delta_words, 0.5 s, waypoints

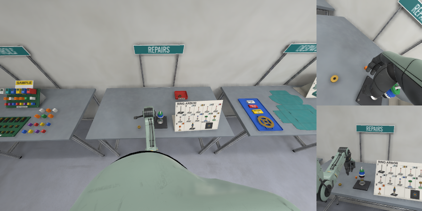R -92 802 516, 1 100 -1, -9 1 100, 44, tips 19 24 148, 31 87 150, 8 88 149, -13 48 79. Base. Head -18 51. Camera 954, 0 78 63, 100 0 0

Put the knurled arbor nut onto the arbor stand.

R left 93 down 98 near 27 ccw 10 close 1t500501500i500501500m500500500r500500500 B500500500
